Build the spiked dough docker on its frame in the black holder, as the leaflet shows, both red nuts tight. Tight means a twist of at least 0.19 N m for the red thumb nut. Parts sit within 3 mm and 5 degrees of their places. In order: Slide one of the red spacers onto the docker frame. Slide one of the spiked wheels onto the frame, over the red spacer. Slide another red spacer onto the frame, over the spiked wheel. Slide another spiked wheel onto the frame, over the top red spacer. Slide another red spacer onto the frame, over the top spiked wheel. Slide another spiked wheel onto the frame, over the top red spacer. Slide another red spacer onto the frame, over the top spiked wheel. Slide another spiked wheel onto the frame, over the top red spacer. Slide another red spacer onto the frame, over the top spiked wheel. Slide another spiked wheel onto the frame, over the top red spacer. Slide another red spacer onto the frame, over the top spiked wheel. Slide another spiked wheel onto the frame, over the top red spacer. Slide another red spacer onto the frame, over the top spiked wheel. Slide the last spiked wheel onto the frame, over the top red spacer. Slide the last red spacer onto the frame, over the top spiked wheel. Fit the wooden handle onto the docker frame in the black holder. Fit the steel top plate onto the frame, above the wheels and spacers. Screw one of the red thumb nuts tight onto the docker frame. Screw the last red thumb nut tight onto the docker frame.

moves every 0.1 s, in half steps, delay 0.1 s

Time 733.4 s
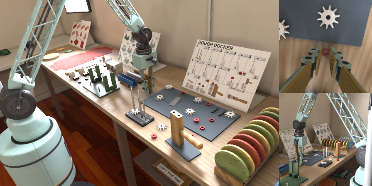C530 R493659532501600500423501436020e432479498

R478414442
R478416440
R477418437
R477418434
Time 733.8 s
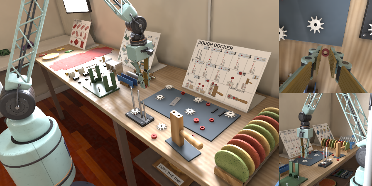C530 R489642521502600502423502436020e418468486

R475422430
R474426427
R473430425
R471438421
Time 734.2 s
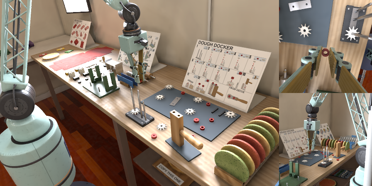C530 R483625506502600502423502436020e403459473

R471452418
R471468418
R477490434
R483508450
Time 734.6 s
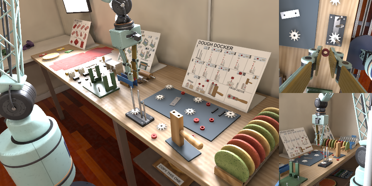C530 R477614489501600502423502436020e389454463

R490514469
R493512481
hold
hold
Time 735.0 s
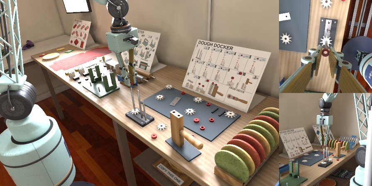C530 R474616482500600501423501436020e388453461

R500500500
hold
R500502500
R500510500
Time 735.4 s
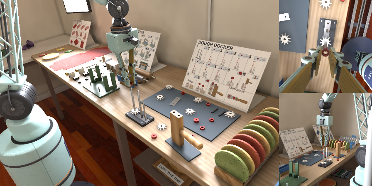C530 R474617482500600500423500436020e388453461

R500518500
R500526500
R500532500
R500542500
